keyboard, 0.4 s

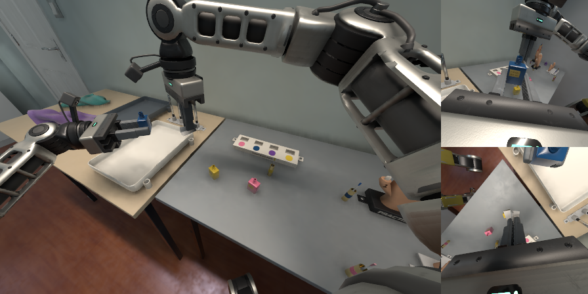R -84 206 330, 0 100 0, -57 0 82, 2. L -197 212 328, 97 0 25, 25 0 -97, 30. Base. Head -16 41. Camera 406, 0 65 76, 100 0 0

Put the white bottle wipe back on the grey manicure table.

R> d38 f77 s53 q23 x2 L> a11 s4 x10
